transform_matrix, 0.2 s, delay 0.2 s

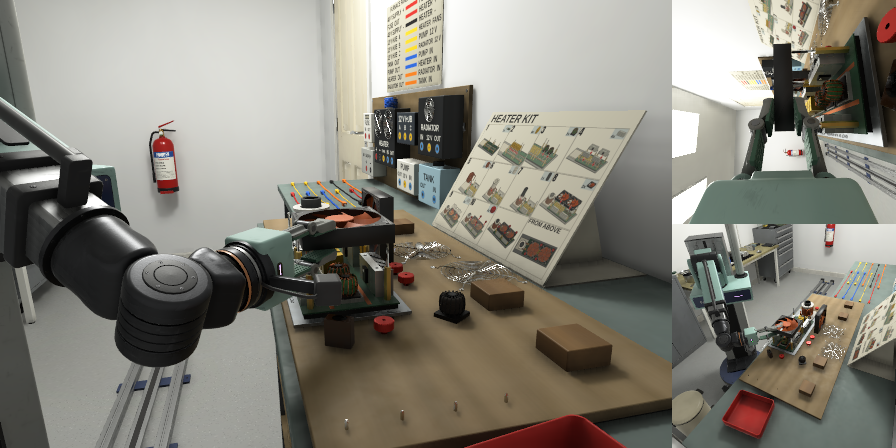R 494 282 123, -4 100 0, 0 0 -100, 24. Base. Camera 829 -141 276, -58 78 -24, 81 59 -3
matrix: 0.999 0.000 -0.040 0.494 0.040 0.004 0.999 0.282 0.000 -1.000 0.004 0.123; gripper: 0.024
base: 0.000 0.000 0.000

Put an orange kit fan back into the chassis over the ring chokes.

matrix: 0.999 -0.002 -0.041 0.493 0.041 0.007 0.999 0.282 -0.001 -1.000 0.007 0.111; gripper: 0.013
